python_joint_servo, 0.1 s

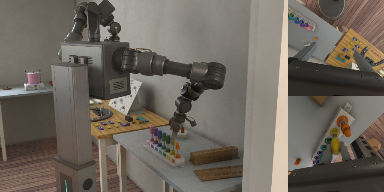R joints 76 63 -115 128 -54 -14 31, 297 -322 117, -11 24 -96, -91 -42 0, 24. L joints 137 28 -93 137 -69 41 -154, 333 158 500, 0 0 -100, 0 100 0, 110. Torso joints 922. Base. Camera -1040 -1374 734, 71 67 -21, 68 -73 -2
right.servo_j([1.318, 1.107, -1.999, 2.230, -0.941, -0.252, 0.547])
right.gripper.move(0.024)
left.servo_j([2.384, 0.489, -1.629, 2.399, -1.207, 0.714, -2.687])
left.gripper.move(0.110)
torso.move(0.922)
base.move(0.000, 0.000, 0.000)

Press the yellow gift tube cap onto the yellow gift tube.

right.servo_j([1.321, 1.107, -1.997, 2.230, -0.943, -0.251, 0.548])
right.gripper.move(0.000)
left.servo_j([2.382, 0.489, -1.631, 2.397, -1.208, 0.712, -2.690])
